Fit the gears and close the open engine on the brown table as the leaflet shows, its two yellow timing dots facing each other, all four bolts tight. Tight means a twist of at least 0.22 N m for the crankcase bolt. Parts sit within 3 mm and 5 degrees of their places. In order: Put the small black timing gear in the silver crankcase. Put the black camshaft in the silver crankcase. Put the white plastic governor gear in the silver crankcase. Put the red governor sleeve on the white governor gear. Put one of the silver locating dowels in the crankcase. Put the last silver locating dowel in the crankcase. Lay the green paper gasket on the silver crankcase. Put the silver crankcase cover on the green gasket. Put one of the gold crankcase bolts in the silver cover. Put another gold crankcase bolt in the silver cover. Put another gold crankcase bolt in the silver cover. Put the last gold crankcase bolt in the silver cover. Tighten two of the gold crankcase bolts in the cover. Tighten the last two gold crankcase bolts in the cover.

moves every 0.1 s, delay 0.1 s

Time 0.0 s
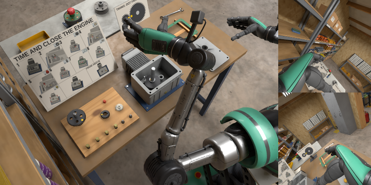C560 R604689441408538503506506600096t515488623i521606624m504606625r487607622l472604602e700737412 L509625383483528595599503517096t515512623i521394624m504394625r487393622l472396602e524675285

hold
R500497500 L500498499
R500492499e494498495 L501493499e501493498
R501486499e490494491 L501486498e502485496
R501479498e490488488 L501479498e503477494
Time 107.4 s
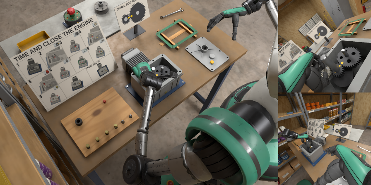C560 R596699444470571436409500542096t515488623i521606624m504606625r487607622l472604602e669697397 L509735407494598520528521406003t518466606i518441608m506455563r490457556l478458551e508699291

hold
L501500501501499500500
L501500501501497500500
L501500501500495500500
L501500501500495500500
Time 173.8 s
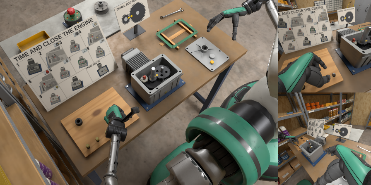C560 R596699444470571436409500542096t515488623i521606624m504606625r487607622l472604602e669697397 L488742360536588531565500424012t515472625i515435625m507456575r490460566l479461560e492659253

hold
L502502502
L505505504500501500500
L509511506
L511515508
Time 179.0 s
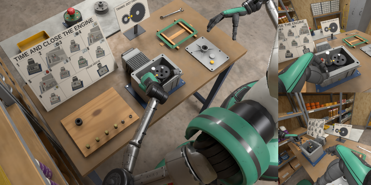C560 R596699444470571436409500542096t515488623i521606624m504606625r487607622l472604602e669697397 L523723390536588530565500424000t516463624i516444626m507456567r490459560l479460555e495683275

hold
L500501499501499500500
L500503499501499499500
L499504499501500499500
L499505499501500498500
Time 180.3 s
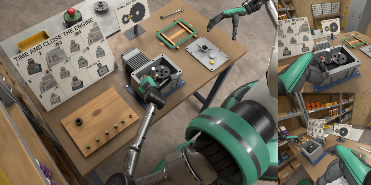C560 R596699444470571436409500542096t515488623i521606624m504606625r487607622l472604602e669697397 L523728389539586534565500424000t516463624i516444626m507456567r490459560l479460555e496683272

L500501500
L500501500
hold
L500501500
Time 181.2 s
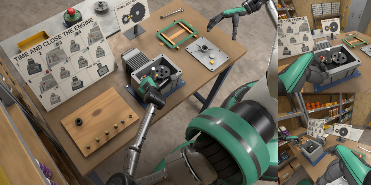C560 R596699444470571436409500542096t515488623i521606624m504606625r487607622l472604602e669697397 L523729389539586534565500424000t516463624i516444626m507456567r490459560l479460555e496684272

L500501499
L501502499
hold
L500502500
L500502500
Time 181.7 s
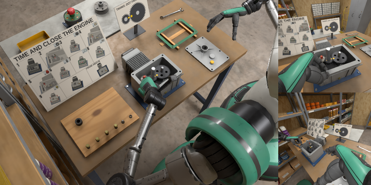C560 R596699444470571436409500542096t515488623i521606624m504606625r487607622l472604602e669697397 L523729389539586534565501424000t516463624i516444626m507456567r490459560l479460555e496684272

L500503500t500495499i501506498m500501501
hold
L500502500
L500502500
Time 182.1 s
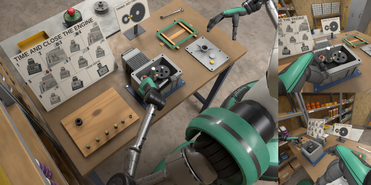C560 R596699444470571436409500542096t515488623i521606624m504606625r487607622l472604602e669697397 L523730389539586534565500424000t515463625i516444626m507457568r490459560l479460555e496684272

L500502499
L500500500
hold
L500500500
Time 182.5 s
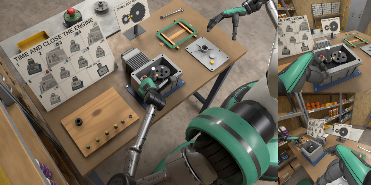C560 R596699444470571436409500542096t515488623i521606624m504606625r487607622l472604602e669697397 L523730389539586534565500424000t515463625i516445626m507457568r490459560l479460555e496684272

hold
hold
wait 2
Lt500498499i500502499
Lt500501500i500499500
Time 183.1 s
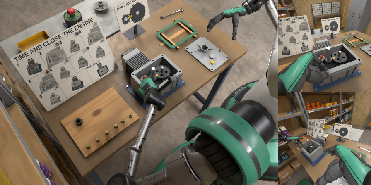C560 R596699444470571436409500542096t515488623i521606624m504606625r487607622l472604602e669697397 L523730389539586534565500424000t515463625i516445626m507457568r490459560l479460555e496684272

Lt500501500i500499500
Lt500502500i500498500
Lt500502500i500498500
Lt500504500i499496500
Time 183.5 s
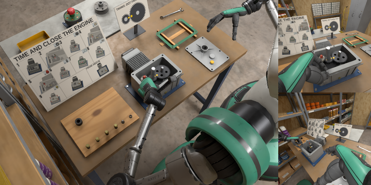C560 R596699444470571436409500542096t515488623i521606624m504606625r487607622l472604602e669697397 L523730389539586534565500424000t515465625i516443626m507457568r490459560l479460555e496684272

Lt500506500i499494500m500500502r500500502l500500502
Lt500504500r500501504l500501503
Lm500500502r500501505l500501504
Lm499500502r500501503
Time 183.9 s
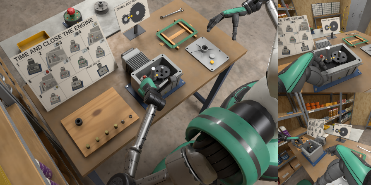C560 R596699444470571436409500542096t515488623i521606624m504606625r487607622l472604602e669697397 L523731389539586534565500424008t515470625i515437625m507457570r490459562l479460556e496684272

L500498500m499500502r500500502
L500495500m500500502
L500490500m500500502
L500485500m500500502
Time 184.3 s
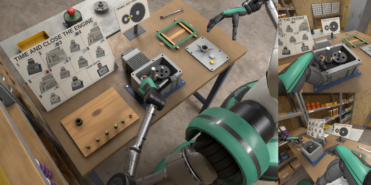C560 R596699444470571436409500542096t515488623i521606624m504606625r487607622l472604602e669697397 L523729389539586534565500424009t515470625i515436626m506457572r490460566l479461559e496684272

L500484500
L500486500
L500491500
hold
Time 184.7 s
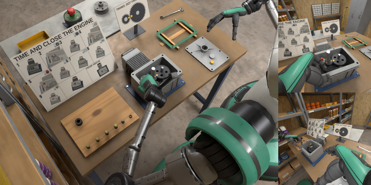C560 R596699444470571436409500542096t515488623i521606624m504606625r487607622l472604602e669697397 L523724389539586534565501424009t515470625i515436626m506457574r490460566l479461559e495682272

hold
hold
L498494498502500501500t500501500i500499500
L495487495505500502500
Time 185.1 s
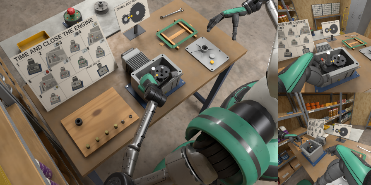C560 R596699444470571436409500542096t515488623i521606624m504606625r487607622l472604602e669697397 L523722389538586534565501424009t515470625i515436626m506457574r490460566l479461559e495682271

L489478490509500504500
L485473485512500506500
L479476480514500507500
L475483478514499508500
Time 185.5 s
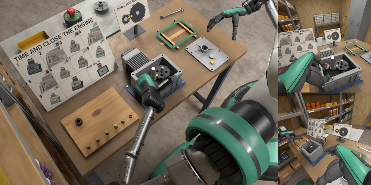C560 R596699444470571436409500542096t515488623i521606624m504606625r487607622l472604602e669697397 L518714385533583545565515425010t515471625i515435626m506457574r490460566l479461559e494676264

L471492475514499509500
L468499472513499511500
L469508472510500510500
L472516475506500508500e501472486
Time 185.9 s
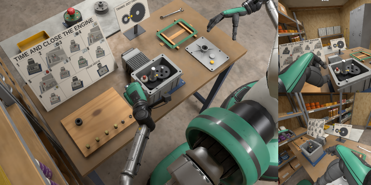C560 R596699444470571436409499542096t515488623i521606624m504606625r487607622l472604602e669697397 L504711373519577561561539431010t515471625i515435626m506457574r490460566l479461559e496658248

L474524479499500504500e499481495
L475529482493499500500
L475534483488499496500
L475535483485499493500
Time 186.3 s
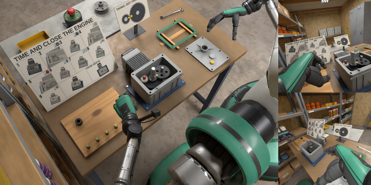C560 R596699444470571436409499542096t515488623i521606624m504606625r487607622l472604602e669696397 L495721366517580557560537430010t515471625i515435626m506457574r490460566l479461559e495653246

L476532483485500492500
L477528484486500492500
L480523485488500493500
L482518487490500493500
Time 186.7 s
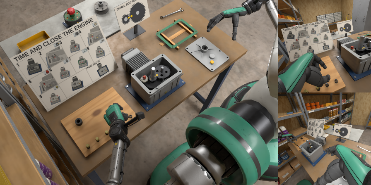C560 R596699444470571436409500542096t515488623i521606624m504606625r487607622l472604602e669697397 L486734359527587541564516425010t515471625i515435626m506457574r490460566l479461559e494653248

L484516488492500494500
L486514490493500495500
L489511492494500496500
L493506495496500497500
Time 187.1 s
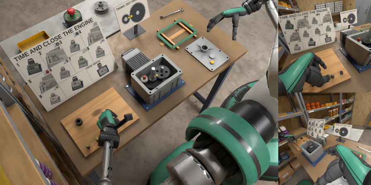C560 R596699444470571436409500542096t515488623i521606624m504606625r487607622l472604602e669697397 L480741353535588531565501424010t515471625i515435626m506457574r490460566l479461559e492652251

hold
hold
hold
L502503502
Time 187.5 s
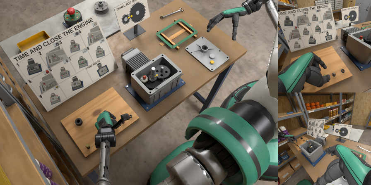C560 R596699444470571436409500542096t515488623i521606624m504606625r487607622l472604602e669697397 L479741353536588530565500424010t515471625i515435626m506457574r490460566l479461559e492652251

L504507504
L508512507
L511515509
L511517509
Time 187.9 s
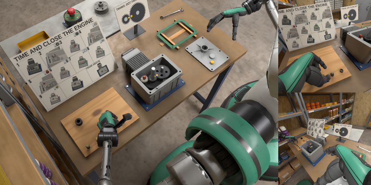C560 R596699444470571436409500542096t515488623i521606624m504606625r487607622l472604602e669696397 L482746355536588530565499424010t515471625i515435626m506457574r490460566l479461559e492657253

L509516508
L506514505
L503510503
L501507500
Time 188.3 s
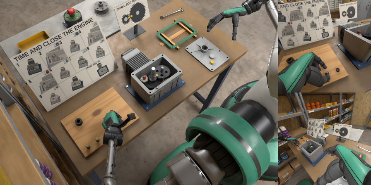C560 R596699444470571436409500542096t515488623i521606624m504606625r487607622l472604602e669697397 L485751358536588530565499424010t515471625i515435626m506457574r490460566l479461559e492662254

L500504500
hold
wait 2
L500499500501500500500
Lt500496500i500503500
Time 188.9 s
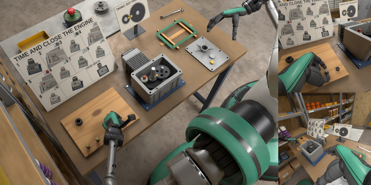C560 R596699444470571436409500542096t515488623i521606624m504606625r487607622l472604602e669696397 L485753358536588530565499424010t515471625i515435626m506457574r490460566l479461559e493664255

Lt500494500i500505500
Lt500494500i500505500
Lt500494500i501506500
Lt500495500i501506500
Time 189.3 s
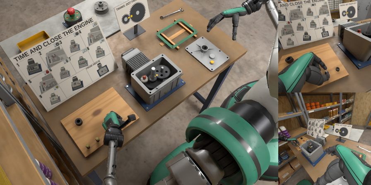C560 R596699444470571436409500542096t515488623i521606624m504606625r487607622l472604602e669697397 L485753358536588531565500424003t515466625i516440626m506457574r490460566l479461559e493664255

Lt500495500i501506500
Lt500497499i500503499
Lt501493497i501506497m500500499r500500499l500500499
Lt501490496i501509496m500500497r500500497l501500497
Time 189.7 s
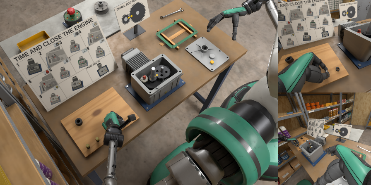C560 R596699444470571436409500542096t515488623i521606624m504606625r487607622l472604602e669696397 L485753358536588531565500424000t515463625i516443626m506457574r490460566l479461559e493664255

hold
Lm500500497r500500497l501499497
Lm500500497r500500497
L500499500m500500497l500500498
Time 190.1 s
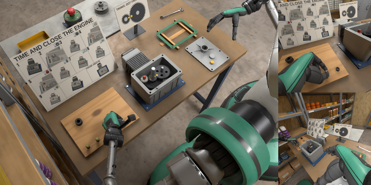C560 R596699444470571436409500542096t515488623i521606624m504606625r487607622l472604602e669697397 L485753358536588531565500424000t515462624i516444625m506456571r490460563l479461556e493664255

L500498500m500500497r500500497l500500498
L500495500
L500491500m500500497r500499497l500499498
L500486501
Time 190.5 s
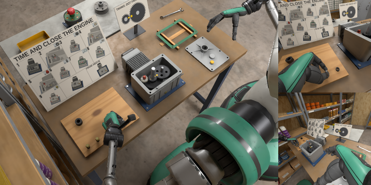C560 R596699444470571436409500542096t515488623i521606624m504606625r487607622l472604602e669697397 L485752358536588531565500424000t515462624i516444625m506456567r490460559l479460554e493663255

L502481504m500500497l500499498
L505475510501501500500r500499499
L508470516
L512465523501501501500m500499498r499499499l500499499
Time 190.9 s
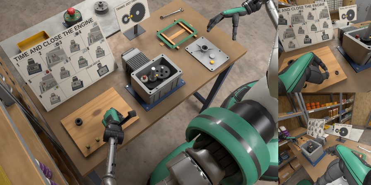C560 R596699444470571436409500542096t515488623i521606624m504606625r487607622l472604602e669696397 L485745359536588531564501424000t515462624i516444625m506456564r490459557l478459551e492660253

L515461530501501501500
L517460534501502501500
L518462535
L517468537501502501500e494515523
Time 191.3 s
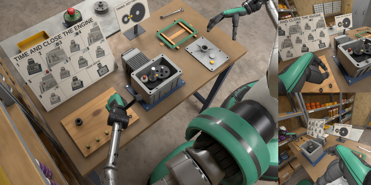C560 R596699444470571436409500542096t515488623i521606624m504606625r487607622l472604602e669696397 L491730371535588531563502422000t515462624i516444625m506455563r490458556l478458551e491660256

L517477541e494521531
L516487546501501501500
L517494550501501500500
L517498553501502501500
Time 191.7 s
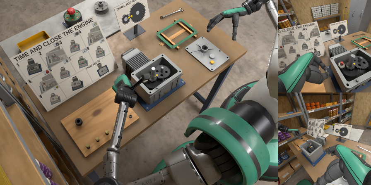C560 R596699444470571436409500542096t515488623i521606624m504606625r487607622l472604602e669697397 L498720390535588532561504421000t515462624i516444625m506455562r490458556l478458551e489672273

L517499554
L517500552502501501500
L519500547502501501500
L522500542e511511542
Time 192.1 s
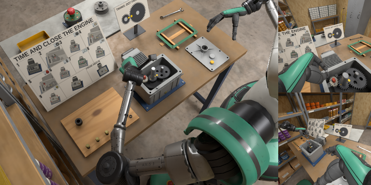C560 R596699444470571436409500542096t515488623i521606624m504606625r487607622l472604602e669697397 L505719411536588532559505420000t515462624i516444625m506455562r490458556l478458551e491681293

L528500538501501501500e513509539
L530503531502501501500e514509533
L528507523
L520510514501500501500
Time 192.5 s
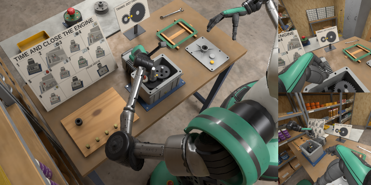C560 R596699444470571436409500542096t515488623i521606624m504606625r487607622l472604602e669697397 L514720425535588532558506419000t515462624i516444625m506455562r490458556l478458551e495684305

L510510506
L503507502
L500503500501500500500t500492497r500499500
hold
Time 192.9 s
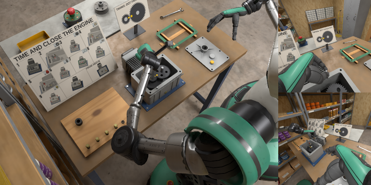C560 R596699444470571436409500542096t515488623i521606624m504606625r487607622l472604602e669697397 L519724429535588533558508419000t515462624i516444625m506455562r490458556l478458551e499687309

hold
hold
L501500500
L501502500
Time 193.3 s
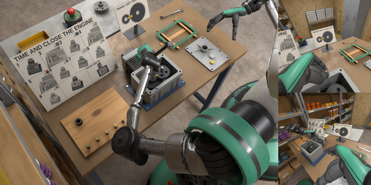C560 R596699444470571436409500542096t515488623i521606624m504606625r487607622l472604602e669697397 L519724429535588533558508419000t515462624i516444625m506455562r490457556l478458550e499687309

L501503500
L500505500
L500505500
L500505500
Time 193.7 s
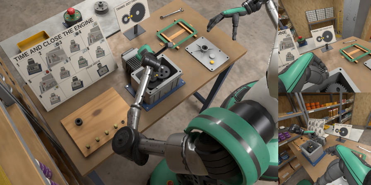C560 R596699444470571436409500542096t515488623i521606624m504606625r487607622l472604602e669697397 L519725429535588533558508419000t515462624i516444625m506455562r490457556l478458550e499687309

L501505500
L500504499
L500503499
hold
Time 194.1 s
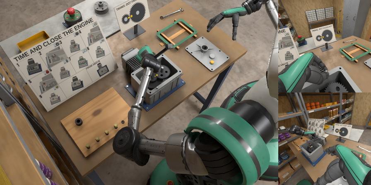C560 R596699444470571436409500542096t515488623i521606624m504606625r487607622l472604602e669697397 L519727429535588533558508419000t515462624i516444625m506455562r490457556l478458550e500688309

L500502500
hold
L500501500
L500500500
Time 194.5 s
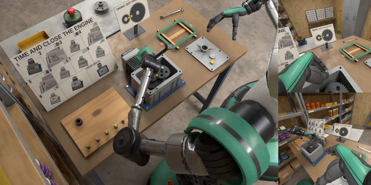C560 R596699444470571436409500542096t515488623i521606624m504606625r487607622l472604602e669697397 L519728429535588533558508419000t515462624i516444625m506455562r490457556l478458550e500688309

L500501500
hold
hold
hold
L500500500499499500500
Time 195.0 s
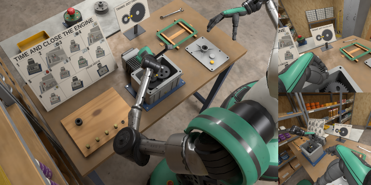C560 R596699444470571436409500542096t515488623i521606624m504606625r487607622l472604602e669697397 L519728429535588533558508419000t515462624i516444625m506455562r490457556l478458550e500688309

L500501500
hold
L500502499
L500503499
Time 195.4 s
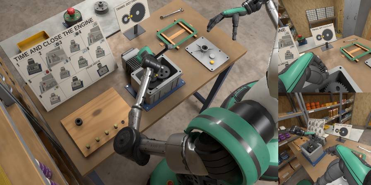C560 R596699444470571436409500542096t515488623i521606624m504606625r487607622l472604602e669697397 L520728429534588533558507419000t515462624i516444625m506455562r490457556l478458550e500688309

hold
L500499500
hold
hold
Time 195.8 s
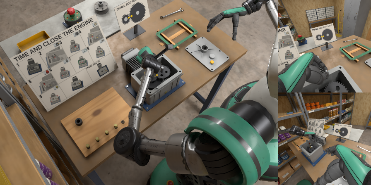C560 R596699444470571436409500542096t515488623i521606624m504606625r487607622l472604602e669697397 L520728429534588533558507419000t515462624i516444625m506455562r490457556l478458550e500688309

hold
L500500500
hold
hold
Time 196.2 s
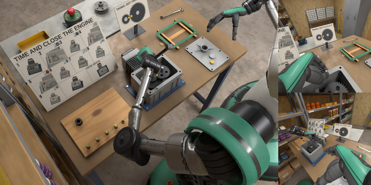C560 R596699444470571436409500542096t515488623i521606624m504606625r487607622l472604602e669697397 L520728429534588533558507419000t515462624i516444625m506455562r490457556l478458550e500688309

L500499500
L500498500499500499500
L499499500498500499500
L499499500498501499500
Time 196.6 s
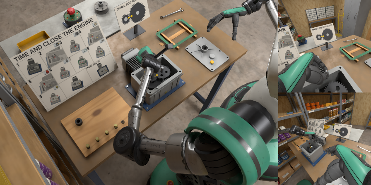C560 R596699444470571436409500542096t515488623i521606624m504606625r487607622l472604602e669697397 L519728429535588532558506419000t515462624i516444625m506455562r490457556l478458550e500688310

L500501500
hold
hold
L500501500
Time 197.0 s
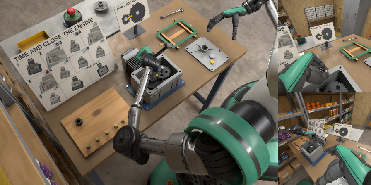C560 R596699444470571436409500542096t515488623i521606624m504606625r487607622l472604602e669697397 L520728429536588530558505418000t515462624i516444625m506455562r490457556l478458550e500688310

L500502500
L500503499
L500504499
L500500500
